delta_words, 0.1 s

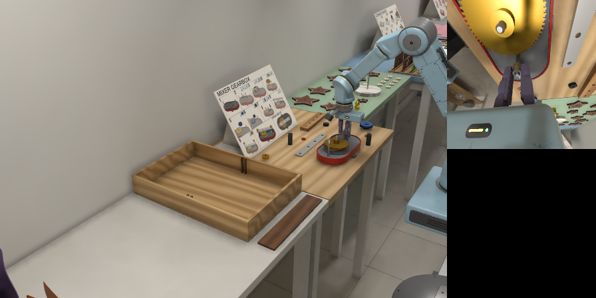R 442 765 1625, 0 100 0, -80 0 60, 13. Base. Camera 1702, -2 46 89, 100 4 0

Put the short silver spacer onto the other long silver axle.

R down 20 close 7 B500500500
